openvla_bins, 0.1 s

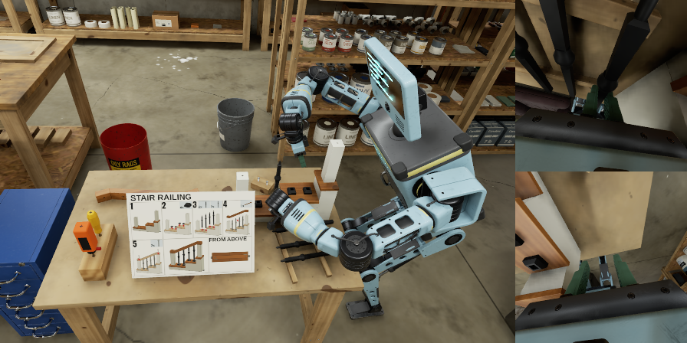R 190 -47 1422, 30 69 65, -10 -66 74, 44. L 178 217 1308, 51 54 67, -25 -65 72, 13. Base. Camera 1058, 7 -75 -66

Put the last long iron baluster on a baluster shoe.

128 128 128 128 128 128 102 123 117 109 123 116 124 1 128 128 128
